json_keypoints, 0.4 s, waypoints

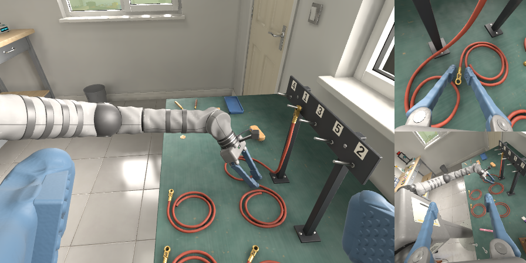R 288 -202 1293, 29 80 -53, 83 -49 -28, 124. L 703 73 785, 28 -57 -78, -90 -44 0, 23. Camera 247 -234 1373, 46 66 -59, 81 -58 -1
{"right": {"points": [253.3, -298.1, 1356.2, 228.3, -167.3, 1313.2, 347.3, -237.2, 1272.2]}, "left": {"points": [669.6, 141.0, 877.9, 683.5, 63.3, 785.0, 722.0, 82.4, 784.8]}}

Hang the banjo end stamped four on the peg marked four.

{"left": {"points": [669.4, 140.7, 871.3, 693.9, 68.3, 778.3, 711.8, 77.2, 778.2]}}
